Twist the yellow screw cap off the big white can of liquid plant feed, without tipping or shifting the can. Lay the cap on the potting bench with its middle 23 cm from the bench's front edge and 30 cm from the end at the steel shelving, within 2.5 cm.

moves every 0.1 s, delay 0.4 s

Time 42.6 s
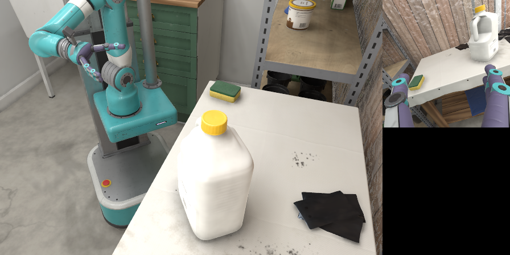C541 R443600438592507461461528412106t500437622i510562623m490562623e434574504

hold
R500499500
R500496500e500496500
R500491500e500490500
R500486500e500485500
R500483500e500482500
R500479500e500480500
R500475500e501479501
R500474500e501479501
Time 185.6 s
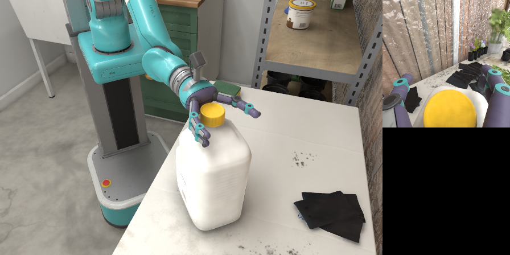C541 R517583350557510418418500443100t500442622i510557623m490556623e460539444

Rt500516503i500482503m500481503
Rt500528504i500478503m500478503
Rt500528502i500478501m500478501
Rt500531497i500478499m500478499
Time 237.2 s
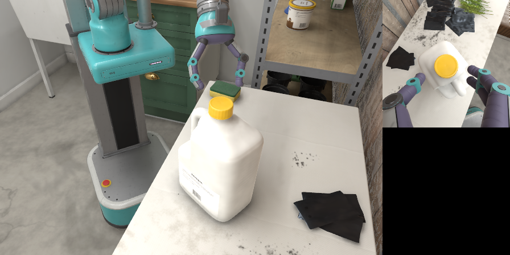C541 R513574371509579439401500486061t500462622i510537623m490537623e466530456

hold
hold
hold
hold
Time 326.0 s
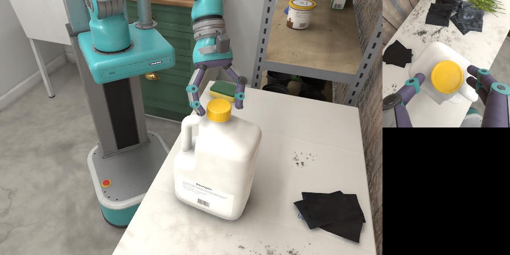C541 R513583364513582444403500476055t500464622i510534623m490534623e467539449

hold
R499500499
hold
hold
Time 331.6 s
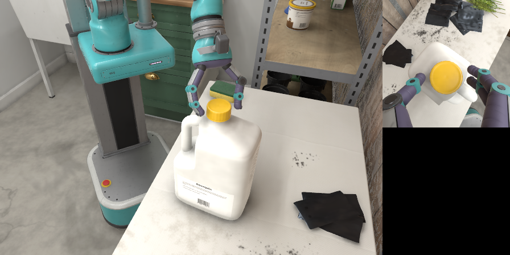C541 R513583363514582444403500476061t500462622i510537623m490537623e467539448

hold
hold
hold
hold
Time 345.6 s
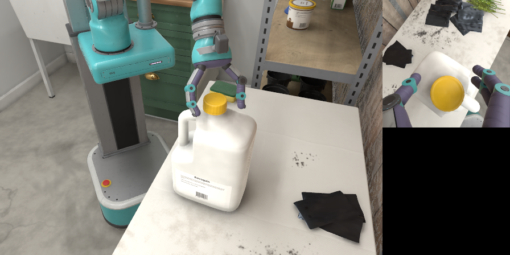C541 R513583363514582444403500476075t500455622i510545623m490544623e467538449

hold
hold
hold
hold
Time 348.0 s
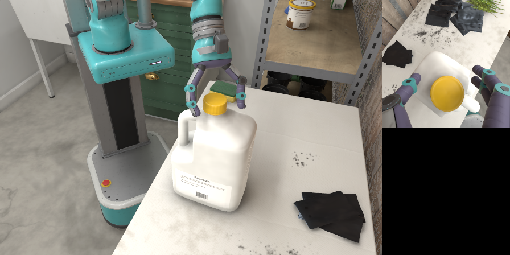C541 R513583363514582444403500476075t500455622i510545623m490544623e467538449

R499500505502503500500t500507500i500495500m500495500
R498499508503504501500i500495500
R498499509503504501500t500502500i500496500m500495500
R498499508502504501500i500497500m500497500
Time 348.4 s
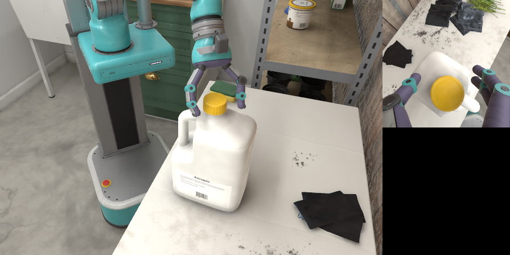C541 R513583363514582444403500476075t500455622i510545623m490544623e467538449

R498500507502503500500t500498500i500499500m500500499
R499500505502502500500t500505500i500494500m500494500
R499500503501502500500t500501500i500499500m500499500
Rt500506500i500494500m500495500
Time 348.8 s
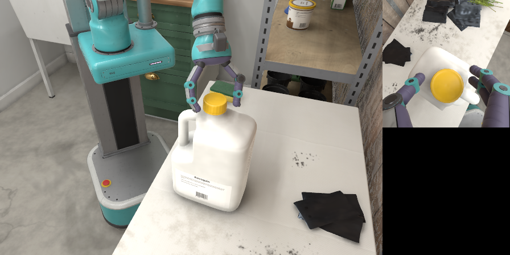C541 R512583366511584446402500481064t500461622i510540623m490540623e467537450

Rt500499500i500502500m500502500
Ri500502500
hold
hold
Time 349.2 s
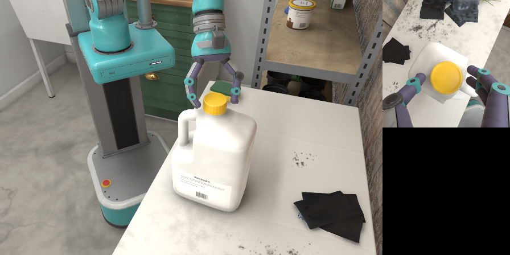C541 R512583368509585448401500485059t500463622i510536623m490536623e467536451

Rt500499500
hold
hold
hold
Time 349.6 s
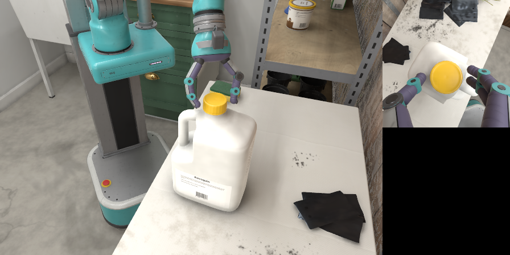C541 R511583368508585448401500485060t500462622i510537623m490537623e467536451

hold
hold
hold
hold
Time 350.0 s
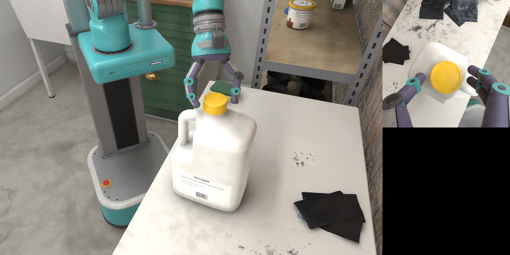C541 R511583368508585448401500485061t500462622i510537623m490537623e467536451

hold
hold
hold
hold
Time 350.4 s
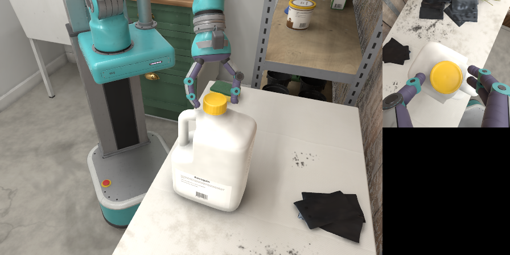C541 R511583368508585448401500485061t500462622i510537623m490537623e467536451

hold
hold
hold
hold
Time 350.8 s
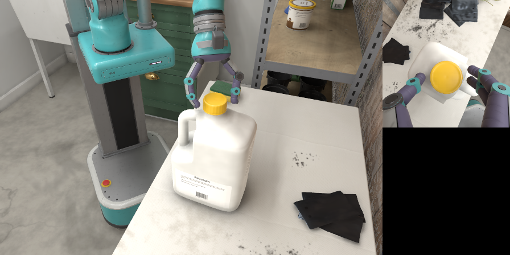C541 R511583368508585448401500485061t500462622i510537623m490537623e467536451

hold
hold
hold
hold
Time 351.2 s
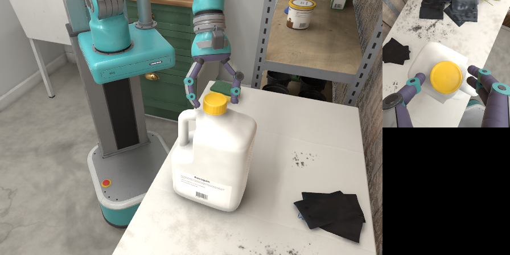C541 R511583368508585448401500485061t500462622i510537623m490537623e467536451

hold
hold
hold
hold
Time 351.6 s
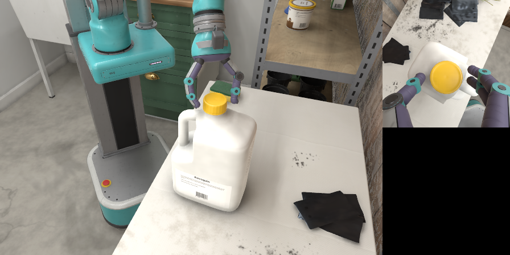C541 R511583368508585448401500485061t500462622i510537623m490537623e467536451

hold
Rt500504500i500496500m500496500
Rt500505500i500495500m500495500
Ri500495500m500495500
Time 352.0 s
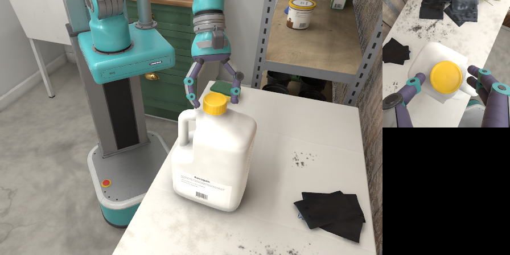C541 R511583368508585448401500485061t500462622i510537623m490537623e467536451

Rt500505500i500495500m500495500
Rt500505500i500495500m500495500
Rt500505500i500495500m500495500
Rt500505500i500495500m500495500
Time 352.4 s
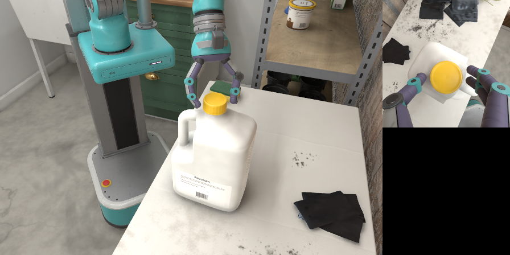C541 R511583368508585448401500485056t500464622i510535623m490535623e467536451

Rt500501500i500495500m500495500
Ri500499500m500499500
Rt500512497i500492498m500492498
Rt500524493i500484496m500484496
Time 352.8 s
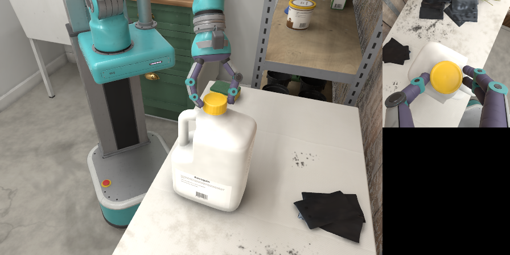C541 R511583368508585448401500485046t500469622i510530623m490530623e467536451

Rt500532487i500477493m500476493
Ri500477493
R499502500t500531487i500476492m500475492
R499504500
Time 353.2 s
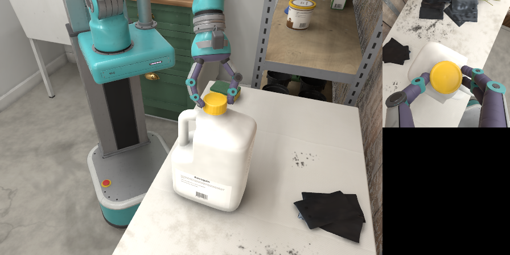C541 R511583368508585448401500485043t500470622i510527623m490528623e467536451

R499505499
R500506499
hold
hold
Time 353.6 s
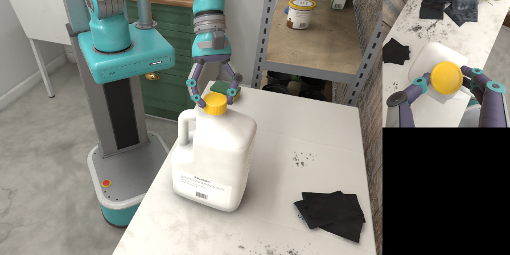C541 R512583368508585447401500485039t500473622i510526623m490527623e467536451

hold
hold
hold
hold
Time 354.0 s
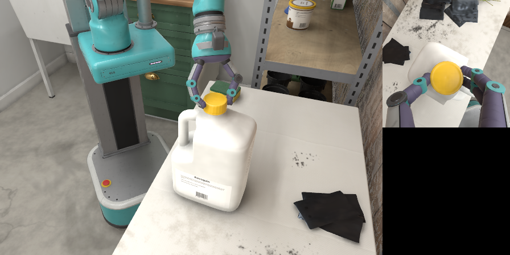C541 R512583368509584447401501485039t500473622i510526623m490527622e467536451

hold
hold
hold
hold
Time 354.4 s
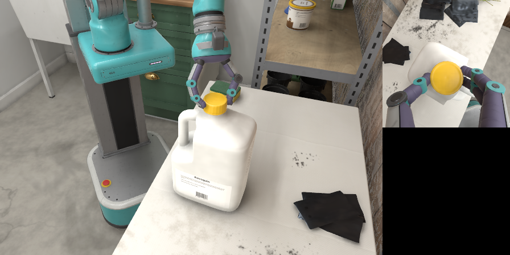C541 R512583368508584447401501485039t500473622i510526623m490527622e467536451

hold
hold
R499506499501496501500
R499506499501491501500
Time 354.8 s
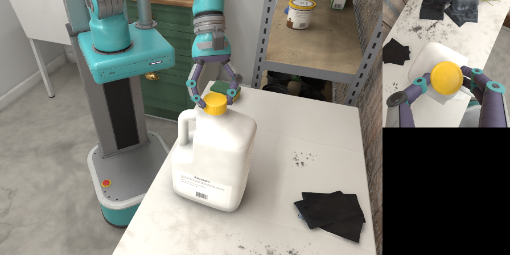C541 R512583368508584447401501485039t500473622i510526623m490527622e467536451

R499506499500484500500
R498506499500478500500
R498506498501471501500i500476493m500477494
R499505496501467501500
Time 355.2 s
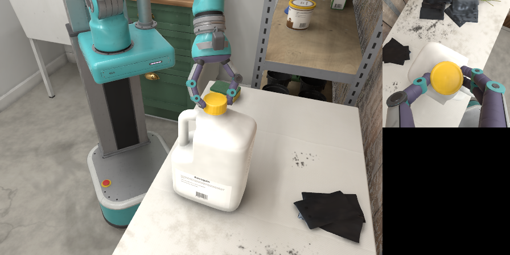C541 R512583368509585447401500483039t500473622i510526623m490527622e467536451

R500503496500466500500m500480495
R501502498500468500500
R501500499500474500500
R502499499500482499500
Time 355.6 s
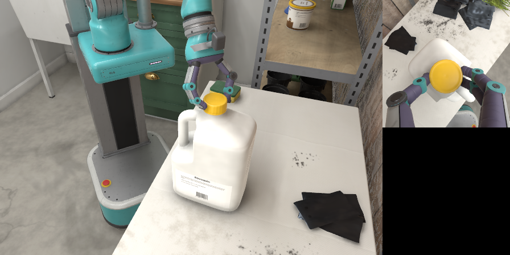C541 R511583369523585452410500457038t500473622i510527622m490524621e462532451

R503499499500490499500
R503500499
hold
hold
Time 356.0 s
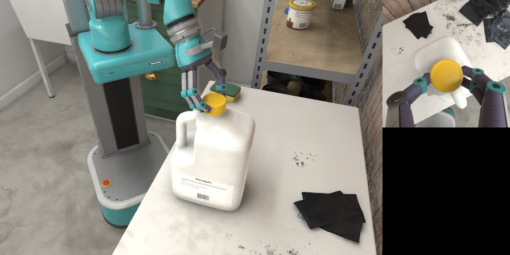C541 R510583368539585465434499425039t500473621i510527622m490525622e458534447

hold
hold
hold
Rt500529489i500476493
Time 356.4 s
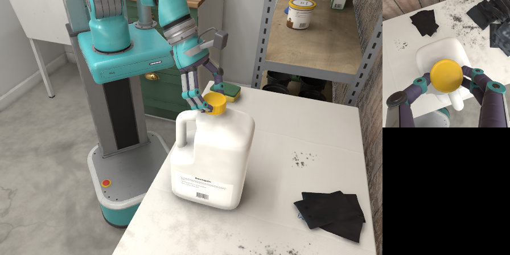C541 R510583368542585468441500420039t500473621i510527623m490525622e457535445

R502500498500501500500t500514496i500488497m500490498
R502500498500502500500t500499500i500500501m500500501
Rt500499500i500502500m500502500
R502500498t500498500i500503500m500503500
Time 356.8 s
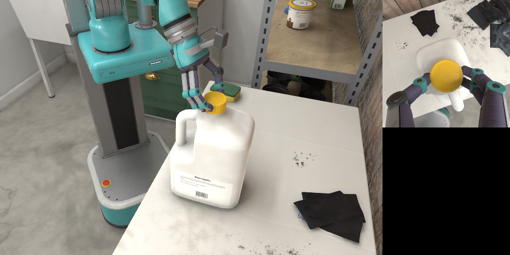C541 R510583369543585468441500419039t500473621i510527623m490525622e457535445

Rt500498500i500504500m500503500
Rt500492500i500509500m500508500
Rt500484500i500516500m500516500
R500500500t500483500i500517500m500518500
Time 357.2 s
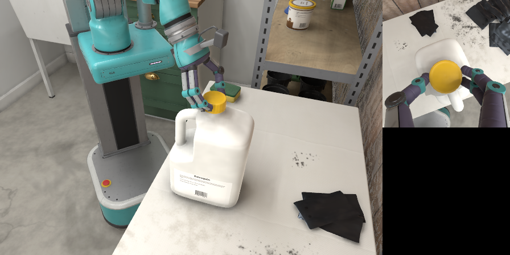C541 R510582369542585468439499420043t500470622i510528623m490527623e457535446

Rm500513500
hold
hold
hold
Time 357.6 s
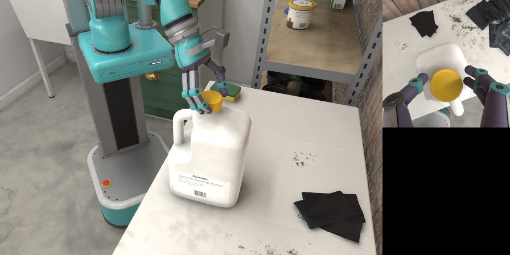C541 R511583368542585468439500420058t500463622i510536623m490535623e458535445

hold
hold
hold
hold
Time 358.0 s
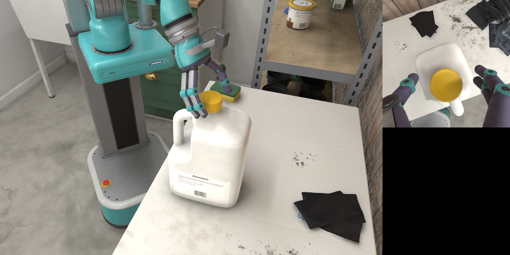C541 R511583368542585468439500420082t500451622i510548623m490548623e458535445

hold
hold
hold
hold
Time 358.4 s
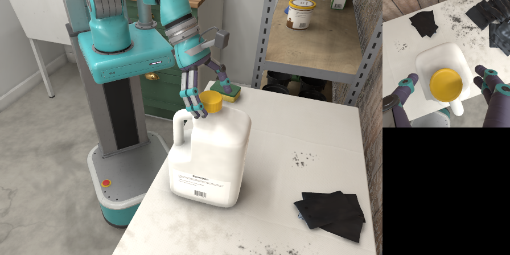C541 R511583368542585468439500420082t500451622i510548623m490548623e457535445

hold
hold
hold
hold
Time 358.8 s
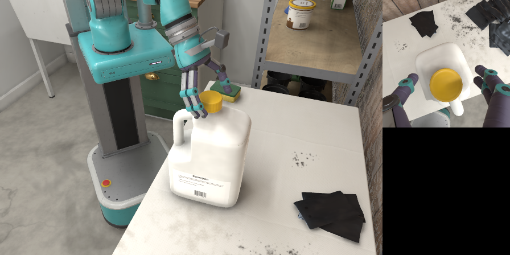C541 R511583368542585468439500420082t500451622i510548623m490548623e457535445

hold
hold
hold
hold
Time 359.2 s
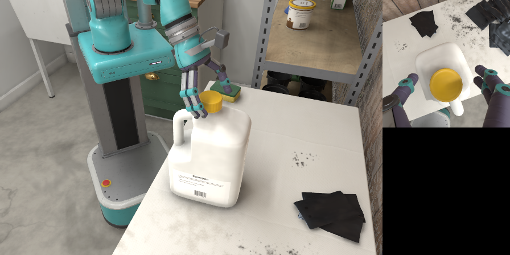C541 R511583368542585468439500420082t500451622i510548623m490548623e458535445

hold
hold
hold
hold
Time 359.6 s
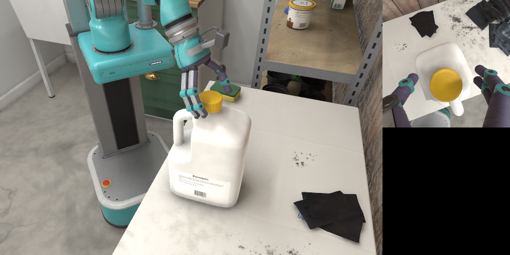C541 R511583368542585468439500420082t500451622i510548623m490548623e458535445

hold
hold
hold
hold
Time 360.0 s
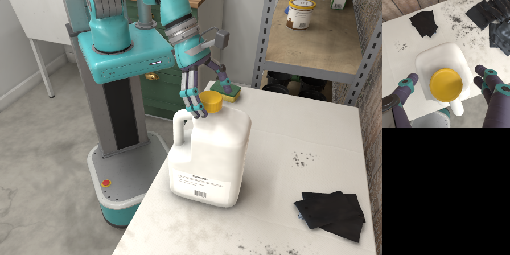C541 R511583368542585468439500420082t500451622i510548623m490548623e458535445

hold
hold
hold
hold
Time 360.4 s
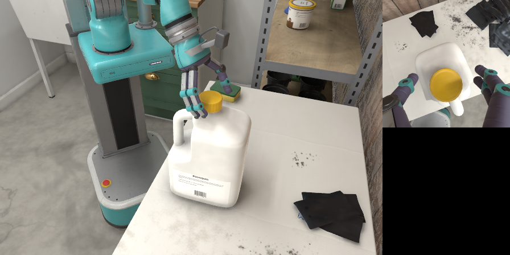C541 R511583368542585468439500420082t500451622i510548623m490548623e458535445

hold
hold
hold
hold
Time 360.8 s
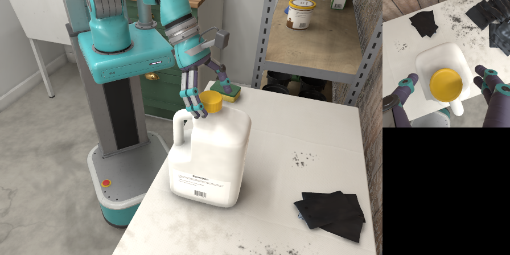C541 R511583368542585468439500420082t500451622i510548623m490548623e458535445

hold
hold
hold
hold
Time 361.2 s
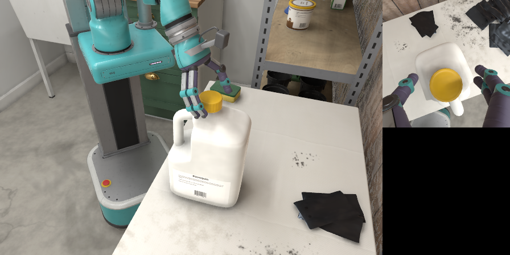C541 R511583368542585468439500420082t500451622i510548623m490548623e458535445

hold
hold
hold
hold
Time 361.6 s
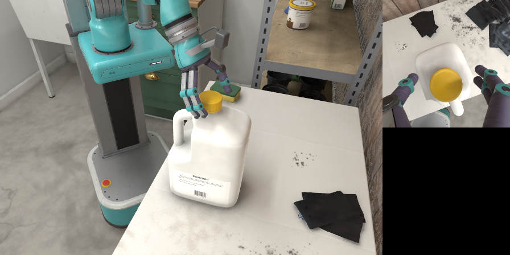C541 R511583368542585468439500420082t500451622i510548623m490548623e458535445

Rt500508500i500494500m500493500
Rt500513500i500488500m500487500
R501500499t500508500i500499500m500498500
Rt500508501i500494501m500494501
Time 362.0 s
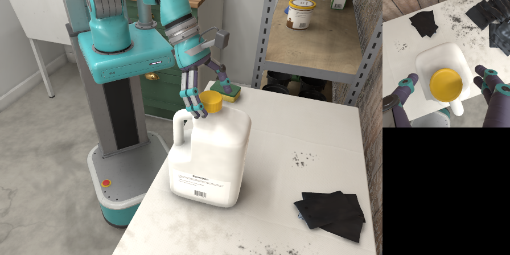C541 R511583368542585468439500420082t500451622i510548623m490548623e458535445

Rt500497500i500495500m500496500
Rt500498500i500495500
Rt500499500i500496500
Rt500503500i500498500
